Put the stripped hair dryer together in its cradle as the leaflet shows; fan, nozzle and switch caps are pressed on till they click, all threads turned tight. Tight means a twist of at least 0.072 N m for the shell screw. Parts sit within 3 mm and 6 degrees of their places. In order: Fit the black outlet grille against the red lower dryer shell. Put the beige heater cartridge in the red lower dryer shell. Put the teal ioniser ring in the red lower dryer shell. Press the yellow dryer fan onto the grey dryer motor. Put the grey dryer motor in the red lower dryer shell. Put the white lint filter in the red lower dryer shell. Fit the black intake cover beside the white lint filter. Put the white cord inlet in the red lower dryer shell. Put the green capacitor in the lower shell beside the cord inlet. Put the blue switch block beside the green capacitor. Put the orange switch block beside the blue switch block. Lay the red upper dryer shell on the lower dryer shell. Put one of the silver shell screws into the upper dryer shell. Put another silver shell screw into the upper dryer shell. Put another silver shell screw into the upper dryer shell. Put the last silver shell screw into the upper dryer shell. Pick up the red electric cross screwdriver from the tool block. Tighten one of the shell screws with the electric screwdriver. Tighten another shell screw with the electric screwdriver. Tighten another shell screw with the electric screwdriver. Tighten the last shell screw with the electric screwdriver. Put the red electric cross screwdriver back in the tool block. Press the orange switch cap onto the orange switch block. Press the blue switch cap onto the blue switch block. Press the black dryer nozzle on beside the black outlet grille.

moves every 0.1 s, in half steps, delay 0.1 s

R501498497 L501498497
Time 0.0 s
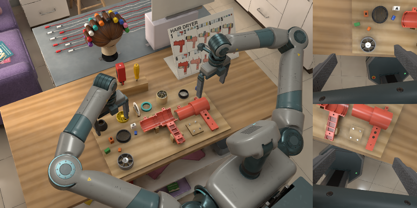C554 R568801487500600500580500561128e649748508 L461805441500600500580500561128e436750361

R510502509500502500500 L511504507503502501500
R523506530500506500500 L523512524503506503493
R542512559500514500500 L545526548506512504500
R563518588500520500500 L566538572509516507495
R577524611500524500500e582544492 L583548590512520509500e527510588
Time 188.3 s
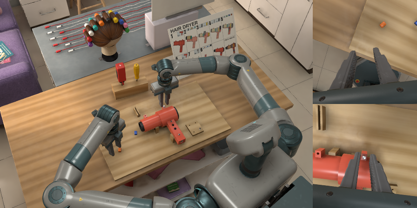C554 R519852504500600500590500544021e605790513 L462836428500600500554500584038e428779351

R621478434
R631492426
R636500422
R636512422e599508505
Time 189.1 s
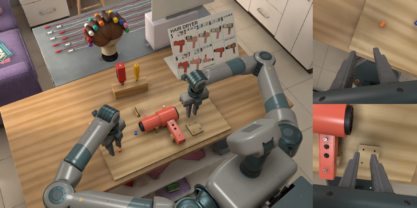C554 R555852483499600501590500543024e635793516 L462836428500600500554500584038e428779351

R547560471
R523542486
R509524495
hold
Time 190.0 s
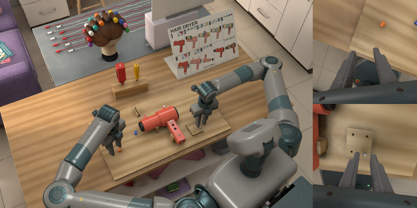C554 R563862479500600500590500543024e640798515 L462836428500600500554500584038e428779351

R501550497
R500550500
R502536499
hold
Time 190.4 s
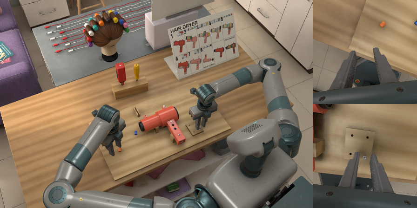C554 R563869479501600500590500544024e640802514 L462836428500600500554500584038e428779351

hold
hold
hold
R501498497500500500476
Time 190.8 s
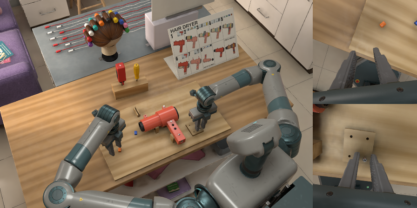C554 R563870479500600500590500544024e640803514 L462836428500600500554500584038e428779351

hold
hold
hold
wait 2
R500476500
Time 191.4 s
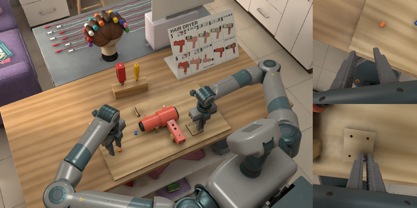C554 R563870479501600500590500544008e640803514 L462836428500600500554500584038e428779351

R494450500
R472418504
R448400508
R424390512
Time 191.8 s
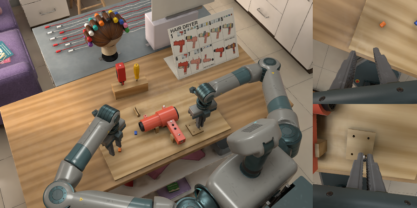C554 R560861479500600500590500544008e637798515 L462836428500600500554500584038e428779351

R405388514e405434508
R391396515
R379410517501500502500
R367432520
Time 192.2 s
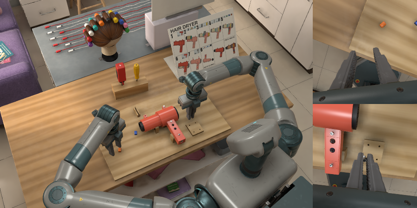C554 R544846482501600500590499544008e621788516 L462836428500600500554500584038e428779351

R359456520
R353478522
R349496524
R350512526
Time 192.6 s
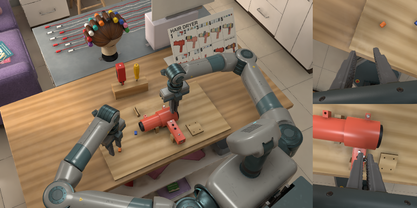C554 R523840485501600499590500544008e602785512 L462836428500600500554500584038e428779351

R354526524
R362538523
R376548521
R408554516
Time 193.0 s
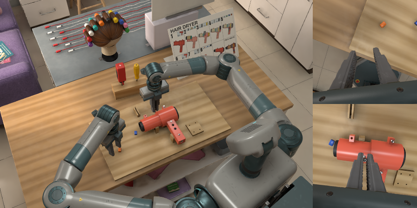C554 R501845489501600499590499544008e583786505 L462836428500600500554500584038e428779351

R444554509
R475542507
hold
R501510502
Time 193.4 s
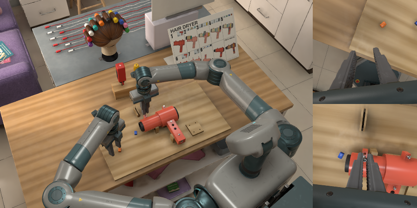C554 R493852490500600500590500544008e578790502 L462836428500600500554500584038e428779351

hold
hold
hold
R504500499
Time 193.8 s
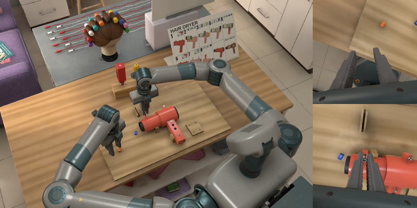C554 R493852490500600500590500544008e578790502 L462836428500600500554500584038e428779351

R504504499
R504508499
R504512499
R504512499
R504512499
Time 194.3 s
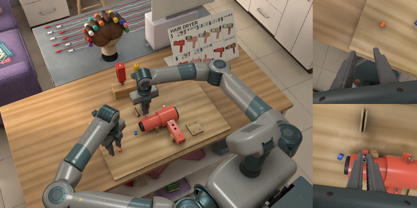C554 R493854490500600500590500544008e578791502 L462836428500600500554500584038e428779351

R504512499
R502514499
R502514499
R503514501
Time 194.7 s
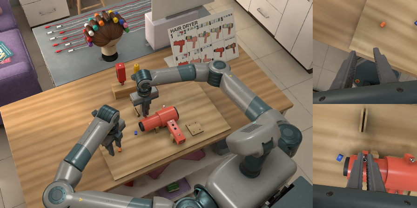C554 R493856490500600500590500544008e578792502 L462836428500600500554500584038e428779351

R502510499
hold
hold
hold
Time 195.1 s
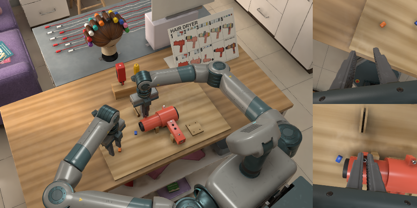C554 R493858490500600500590500544008e578793502 L462836428500600500554500584038e428779351

hold
R504498501500500500513
hold
hold
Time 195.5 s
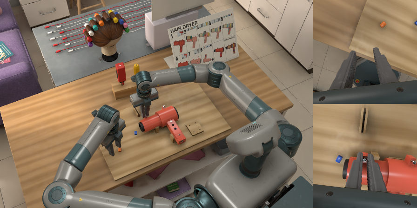C554 R493858490500600500590500544021e578793502 L462836428500600500554500584038e428779351

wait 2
R502496499
R504484499
R506460498
R527440499
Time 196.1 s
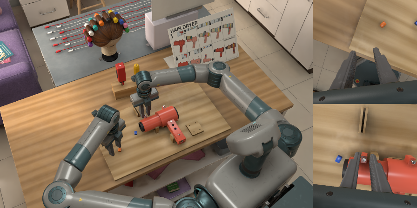C554 R493857490500600500590500544021e578792502 L462836428500600500554500584038e428779351

R563426499500504500500
R600426501500506500500
R628428501500508500500
R642432501500508500500
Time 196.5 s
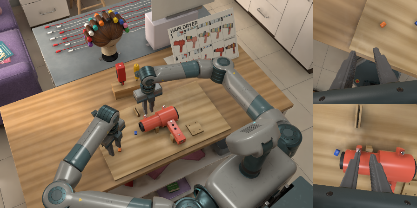C554 R502847490500600500591500542021e588787507 L462836428500600500554500584038e428779351

R649434500498508501500
R649436500497508499500
R651438500497508499500
R651438500499508496500e627466523
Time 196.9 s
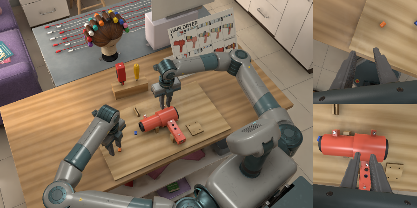C554 R523837491499600500592501539021e608783514 L462836428500600500554500584038e428779351

R651436500499508498500e632442515
R650436498499508498500e639438508
R650436498499508498500e640446501
R648438498497508499500e638460494
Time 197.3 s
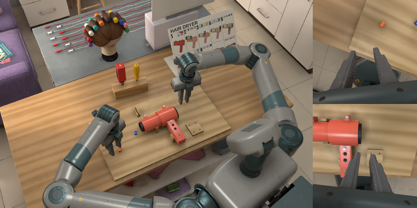C554 R546828491499600501594501535021e629774516 L462836428500600500554500584038e428779351

R644440498497508499500
R627448500
R603456497499506496500
R571470498
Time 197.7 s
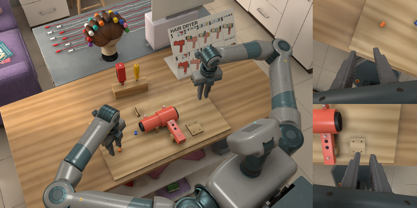C554 R566819491498600500595501531021e648771514 L462836428500600500554500584038e428779351

R542482498
hold
hold
R503498497500500500500
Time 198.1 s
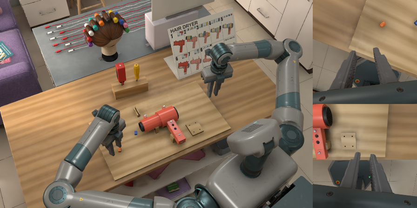C554 R573816491500600500595500530021e652770513 L462836428500600500554500584038e428779351

hold
R501498497
B501500496
B503499484
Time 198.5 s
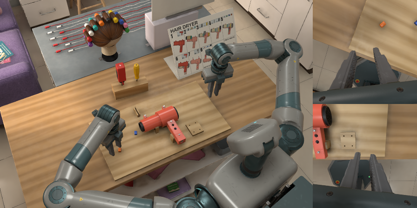C554 R573816491500600500595500530021e653770513 L463836429500600500554500584038e428779351

B506498466
B508498450
B510497438
B512496431
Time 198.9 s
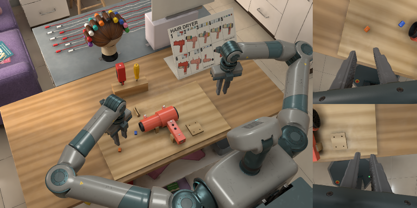C554 R589816495500600500598500517021e671770507 L471836448500600500564499577038e428779375

B512496430
B511497435
B509497444
B507498458
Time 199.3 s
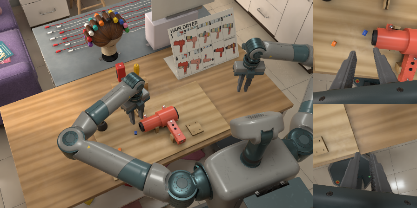C554 R613816498500600500600500499021e695770495 L489836473500600500577500564038e432779410

B504499476
hold
hold
hold
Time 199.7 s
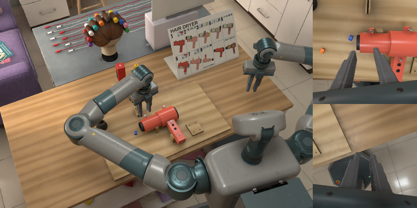C554 R619816498500600500600500495021e701770491 L493836478500600500580500560038e434779418

hold
hold
R487504492496506499500 L494482513500492500503
R469510484490512501497 L485462529500482500508
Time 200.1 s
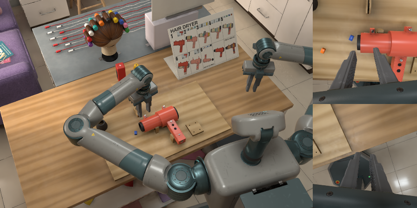C554 R618816498500600500600500494021e700770491 L493836479500600500579500561039e434779418

R443520471482522502500 L474436554500468500500
R425528463474528505500 L466420571500458500505
R411532457470534506500 L460412586500452500500
R403534454467536508496e436526535 L456414592501448502504
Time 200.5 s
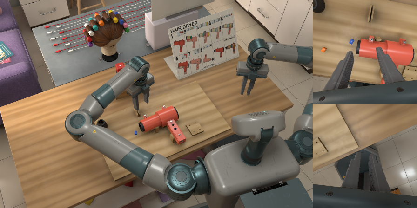C554 R609820494498599489598500482018e693772496 L488826488500600500567500575051e437774422

R400534453467538509500e441530531 L457426594501446502500
R399534453468540511500e446534528 L456442592501446502504e540456547
R399534453467540514500e453540523 L454460593503446501500e543458550
R397534454467540516496 L455476594503446501504
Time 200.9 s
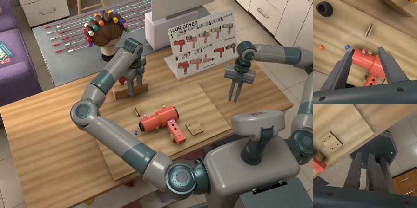C554 R593826487489596473593500462014e684776500 L481816502501600499543501590059e443767429

R395534455468538518500 L453486595503444501500
R394532457471538519500 L453492595503444501500
R394532457471538521500 L453498595501444502500
R394532457472540523500 L455500594501446502503
